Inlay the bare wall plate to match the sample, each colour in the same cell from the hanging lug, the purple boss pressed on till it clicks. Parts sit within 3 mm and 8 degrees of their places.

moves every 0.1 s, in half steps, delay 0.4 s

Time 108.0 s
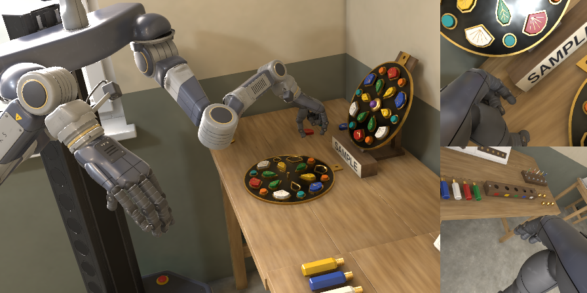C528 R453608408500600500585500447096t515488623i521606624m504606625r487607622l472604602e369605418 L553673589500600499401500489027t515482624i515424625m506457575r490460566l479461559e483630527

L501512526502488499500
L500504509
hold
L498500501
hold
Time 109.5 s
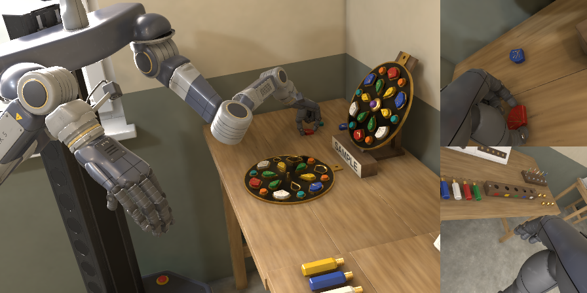C528 R453608408500600500585500447096t515488623i521606624m504606625r487607622l472604602e369605418 L553683611500600500410500456019t515477624i515429625m506457575r490460566l479461559e491632536

Lt501490498i502511497m500500498r500500498l500500499
L499496503t502483496i503516495m500500497r500500497l501500497
L498486501t501482495i502517495e508486498
L498472492500504500500t501481495i502517495m500500497r500500497
L497464475500512500500m500500497r500500497l500500498
L497464453500522500500t502482495i503518495m500500497l500500498
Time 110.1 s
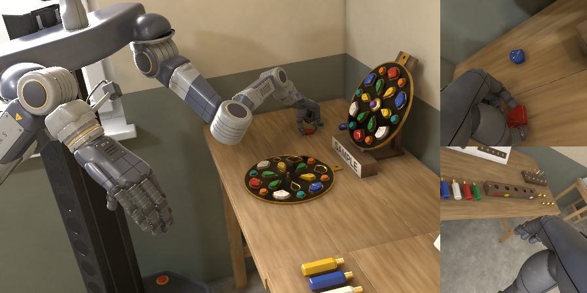C528 R453608408500600500585500447096t515488623i521606624m504606625r487607622l472604602e369605418 L553683611501600500410501456015t515475625i515433626m506457574r490460566l479461559e491632536

L499468428500532500500m500500497r500500497l500500498
L496476409500540500500m500500497r500500497l500499498e466496465
L496484398498546501500e461498465
L496492393498548501500m500500497r499499497l500499498e459502469
L498498393500548500500e457504474
